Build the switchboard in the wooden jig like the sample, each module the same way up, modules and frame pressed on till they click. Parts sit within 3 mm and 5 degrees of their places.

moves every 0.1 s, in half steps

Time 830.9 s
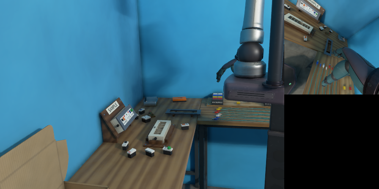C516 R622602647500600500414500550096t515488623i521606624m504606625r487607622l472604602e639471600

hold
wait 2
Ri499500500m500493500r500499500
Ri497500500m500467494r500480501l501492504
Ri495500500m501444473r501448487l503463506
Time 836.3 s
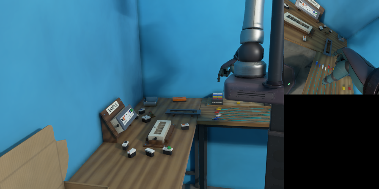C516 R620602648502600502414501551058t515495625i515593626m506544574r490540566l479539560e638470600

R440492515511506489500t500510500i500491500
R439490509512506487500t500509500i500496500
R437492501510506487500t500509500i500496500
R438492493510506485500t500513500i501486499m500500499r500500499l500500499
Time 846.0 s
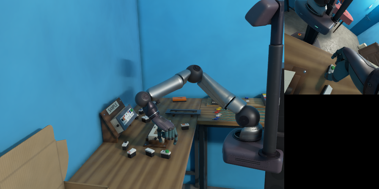C516 R522648554500600500587500451038t515510624i515584625m506544575r490540566l478539560e566581615

hold
hold
R495478487
R490462469500502500500
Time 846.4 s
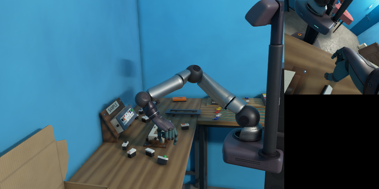C516 R522648554500600500587500451038t515510624i515584625m506544575r490540566l478539560e566581614

R480470443500504500500
R474496431500508500500
R478520443500508500500
R490528467
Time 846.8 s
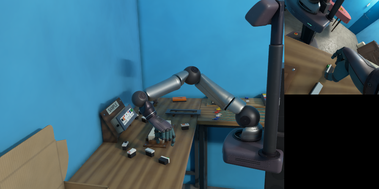C516 R518646544500600500585500448038t515510624i515584625m506544575r490540566l478539560e561582608

R497522488
hold
R502504500
hold
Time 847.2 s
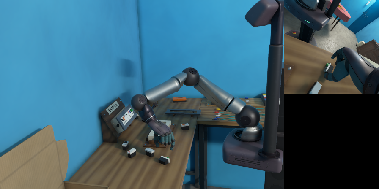C516 R517649543500600500585500447038t515510624i515584625m506544575r490540566l478539560e560583607

hold
R504478496494502503500t500499500i500501500
R505460491487504511500
R508470485467510522500t500499500
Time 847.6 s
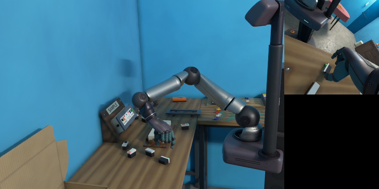C516 R517645541497600495584500446040t515509624i515584625m506544575r490540566l478539560e561582608

R510496485450514534500
R511522493436516545500
R510534499432518550500
R510538503436518551500
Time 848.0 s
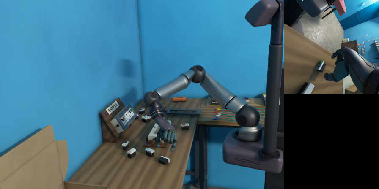C516 R517648539472589464579500438040t515509624i515584625m506544575r490540566l478539560e572584625

R510538503442516548500
R508534503457512537500
R506528503471508525500
R504518500
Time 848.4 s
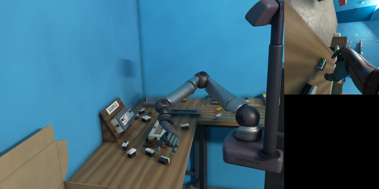C516 R517653539453571448574500433040t515509624i515584625m506544575r490540566l478539560e582597640

hold
R502504500
hold
hold
hold
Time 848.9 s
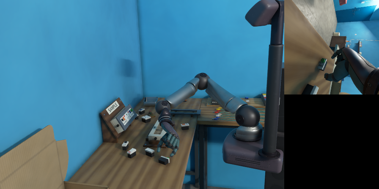C516 R517654539452570447574500433040t515509624i515584625m506544575r490540566l478539560e583599642

R502514500
R502530500
R502538498
R502538498
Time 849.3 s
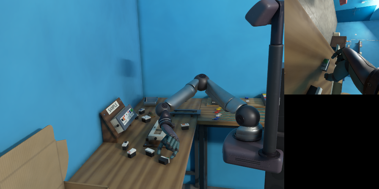C516 R517658539452570447574500433040t515509624i515584625m506544575r490540566l478539560e582601642

R502530498
R502522500t500506500i500494500
R502514500t500512500i500488500
Ri500488500
